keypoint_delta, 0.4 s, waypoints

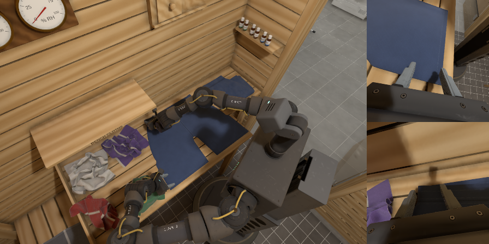R -196 1151 741, -50 64 58, 75 0 66, 55. L -56 1151 342, 53 74 40, 60 0 -80, 55. Base. Camera 1189, 2 85 53, 100 -2 0

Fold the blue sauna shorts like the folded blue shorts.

R500518500508500510505500500 L503519500501500499501500499 B500500500
